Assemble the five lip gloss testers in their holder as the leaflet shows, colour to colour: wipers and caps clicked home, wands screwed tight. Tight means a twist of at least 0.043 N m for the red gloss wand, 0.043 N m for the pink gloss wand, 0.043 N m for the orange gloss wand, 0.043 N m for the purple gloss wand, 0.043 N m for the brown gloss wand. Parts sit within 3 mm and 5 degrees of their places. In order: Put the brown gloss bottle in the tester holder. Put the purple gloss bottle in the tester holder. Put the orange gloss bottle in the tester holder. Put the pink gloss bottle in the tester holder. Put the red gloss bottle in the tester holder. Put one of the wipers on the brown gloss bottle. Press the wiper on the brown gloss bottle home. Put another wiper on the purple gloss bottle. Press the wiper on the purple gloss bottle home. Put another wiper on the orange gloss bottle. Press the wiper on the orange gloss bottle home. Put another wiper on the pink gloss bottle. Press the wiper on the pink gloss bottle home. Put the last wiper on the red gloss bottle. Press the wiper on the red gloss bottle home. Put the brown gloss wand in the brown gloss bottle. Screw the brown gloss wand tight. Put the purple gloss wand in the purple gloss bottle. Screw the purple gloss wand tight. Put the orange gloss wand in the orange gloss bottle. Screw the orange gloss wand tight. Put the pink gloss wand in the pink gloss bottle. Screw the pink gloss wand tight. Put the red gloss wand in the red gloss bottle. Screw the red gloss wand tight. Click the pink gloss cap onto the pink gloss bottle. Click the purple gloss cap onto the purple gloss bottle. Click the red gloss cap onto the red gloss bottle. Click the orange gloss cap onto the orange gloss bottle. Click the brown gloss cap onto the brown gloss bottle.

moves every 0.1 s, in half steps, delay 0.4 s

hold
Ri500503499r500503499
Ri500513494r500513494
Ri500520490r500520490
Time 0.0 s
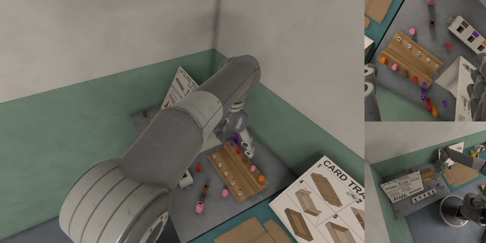C546 R530637353500600500414500550152t500408676i530590678m500590678r470590678e477562270

Ri500527483r500527483
Ri500521485r500521485
Ri500513489r500513489
Ri500507494r500507494
hold
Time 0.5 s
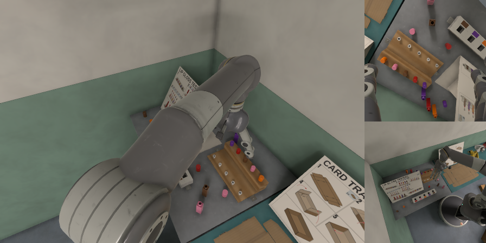C546 R530637353500600500414500550152t500407676i530610668m500590678r470610668e477562270

hold
R500496500
R500488500e500488500
R500474500e500472500
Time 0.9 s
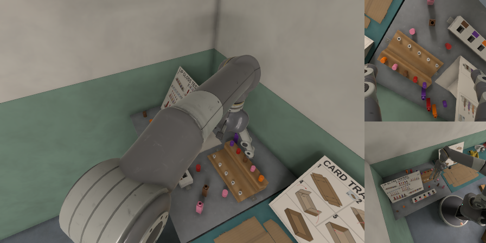C546 R530637353500600500414500550152t500407676i530625657m500590678r470625657e477562270

R500462500e500460500
R500454500e500458500
R500446500e500458500
R500450500e500458500
R500460500e500458500
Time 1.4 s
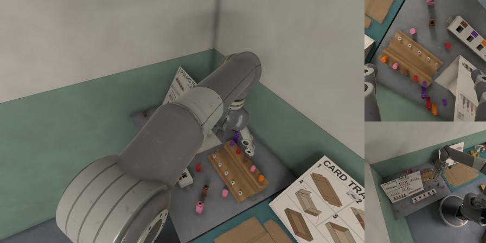C546 R530633353500600500414500550152t500407676i530625657m500590678r470625657e477557270

R500462500e500458500
R500456500e500458500
R500456500e500458500
R500460500e500458500
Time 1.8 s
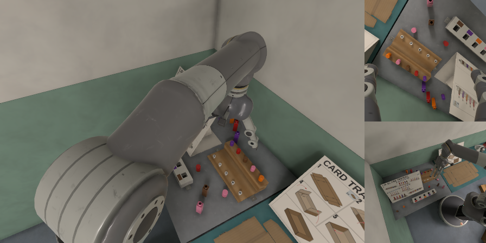C546 R530622353500600500414500550152t500407676i530625657m500590678r470625657e477547270

R500462500e500458500
R500460500e500458500
R500456500e500458500
R500458500e500458500
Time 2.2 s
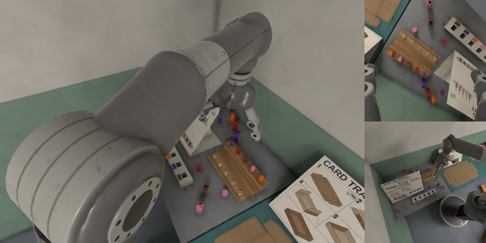C546 R530613353500600500414500550152t500407676i530625657m500590678r470625657e477538270

R500460500e500458500
R500466500e500458500
R500476500e500464500
hold
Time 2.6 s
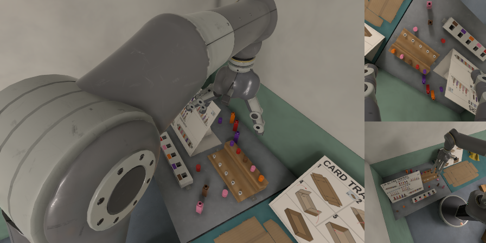C546 R530604353500600500414500550152t500407676i530625657m500590678r470625657e477529270

hold
R500498500
hold
hold
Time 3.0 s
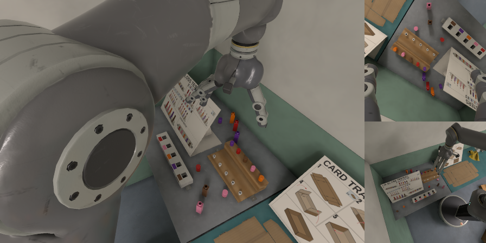C546 R530597353500600500413500550152t500407676i530625657m500590678r470625657e477522270

R488500484t500502500m500498500
R474500467t500511500m500489500
R459498448t500512500m500488500
R450498434t500510499m500490499
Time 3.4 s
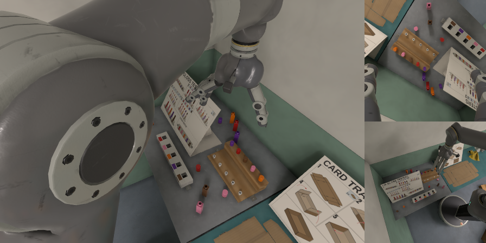C546 R530597353500600500414500550152t500407676i530625657m500590678r470625657e477522270

R447500421t500508499m500490499
R445500413t500507500m500489500
R449498417t500507500m500488500
R456496429t500507500m500488500
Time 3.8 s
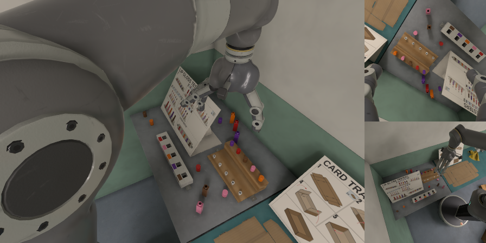C546 R524598344500600500414500550137t500418677i530625657m500578679r470625657e469517260

R468498448t500507500m500488500
R477498467t500508499m500488500
R487498485t500508499m500488500
Rt500509500m500488500
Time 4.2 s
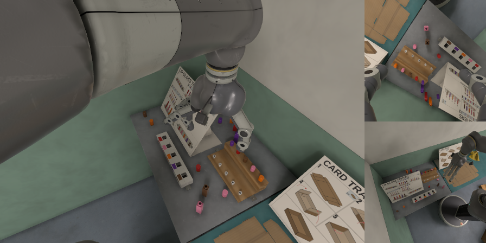C546 R512598326501600501413500550115t500427676i530625657m500565678r470625657e456514243

Rt500509500m500488500
Rt500510500m500488500
Rt500510500m500488500
Rt500510500m500488500
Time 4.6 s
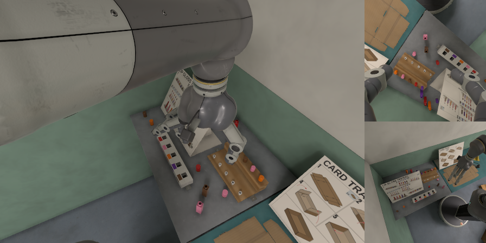C546 R508597320500600501414500550092t500435676i530625657m500550678r470625657e452514239

Rt500511500m500489500 B500500501
R502500499t500512500m500495500 B498500507
Rt500512500m500497500 B495500516
Rt500512500 B492500526
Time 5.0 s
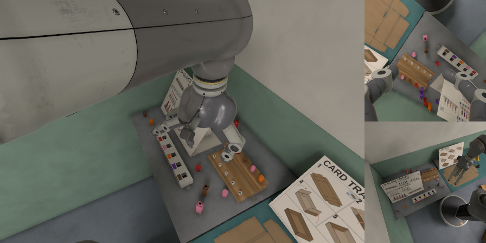C546 R508597320500600500414500550066t500446676i530625657m500536678r470625657e453514240

R497498500t500512500 B490500536
Rt500503499i500499501m500495499r500499501 B487499545
R498500501t500501500i500500501m500499500r500500501 B485499553
Rt500502500m500498500 B483499559
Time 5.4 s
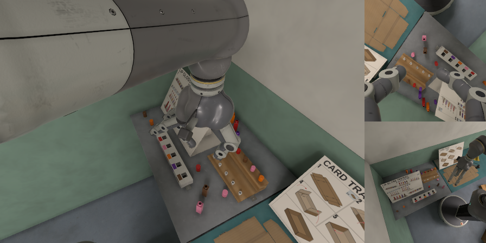C546 R505597321500600500412500547046t500459676i530625657m500528678r470625657e451514238

Rt500510498i500496503m500488496r500496503 B481499565
R500500500t500504500i500499500m500502500r500499500 B479499571
Rt500502500i500503497r500503497 B477498576
Rt500500501i500503497m500507502r500503497 B477498578
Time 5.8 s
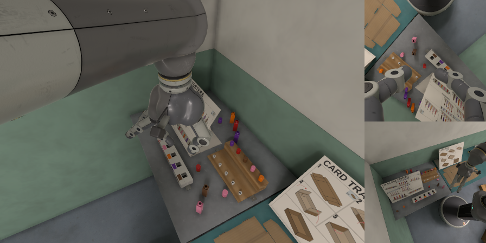C546 R484597323500600500405500532037t500466676i530625657m500526678r470625657e446514233

Rm500503501 B477498578
R500500500i500503497r500503497 B477498578
Ri500503497r500503497 B477498578
Ri500503497r500503497 B478498575
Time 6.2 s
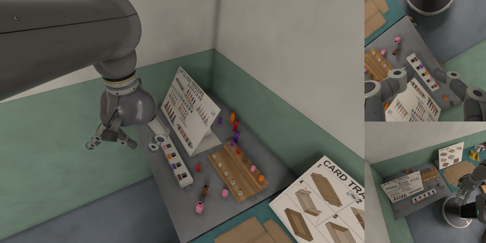C546 R461597321500600500401500512032t500470675i530620661m500525677r470620661e441514224

B479498571
B480499566
R502500500 B482499559
B484499554
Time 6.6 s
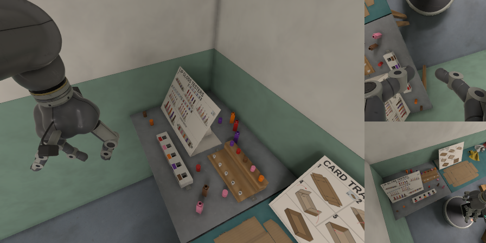C546 R433597312500600500401500488033t500471676i530617663m500527678r470617663e437514214

R502500502 B487499547
R502500502 B490499538
B492499528
B494499518
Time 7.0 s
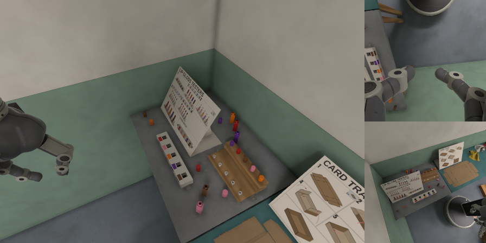C546 R412597299500600500406500467033t500471676i530616665m500527678r470616665e437514205

R502500500 B498499508
B503500502
B511500500
B519500499
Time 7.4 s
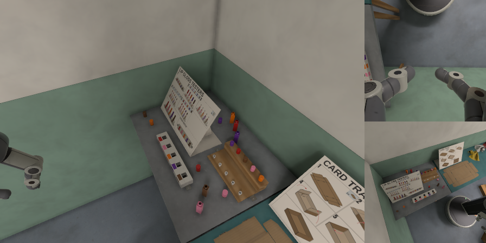C546 R404597293500600500409500459033t500471676i530616665m500527678r470616665e437514201

B528500499
B536500499
B543500499
B549500498
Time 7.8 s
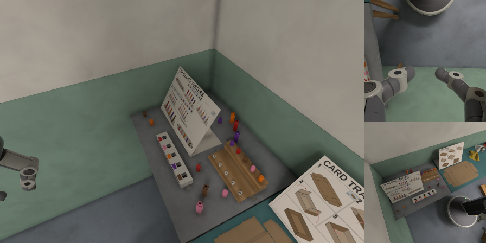C546 R403597295500600500409500459033t500471676i530616665m500527678r470616665e435514205

B555500497
B560500495
B565499494
B567499494
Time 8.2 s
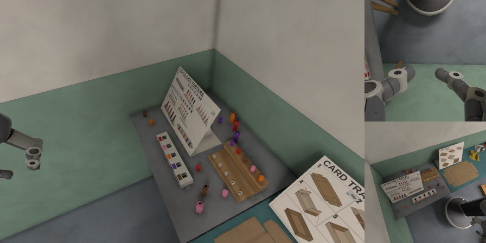C546 R397597311500600500409500460033t500471676i530616665m500527678r470616665e428514221

B569500496
B569500495
B568499493
R502500500 B567499493
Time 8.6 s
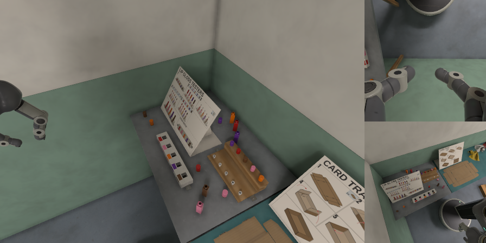C546 R388597337500600500408500461033t500471676i530616665m500527678r470616665e417514247

B565500496
B561500496
B556500495
B550500495
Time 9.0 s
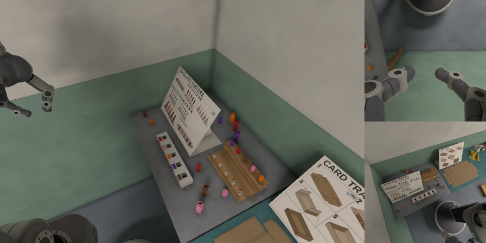C546 R379597365500600500407500463033t500471676i530616665m500527678r470616665e406514275

B543500496
B536500496
B528500497
B520500498
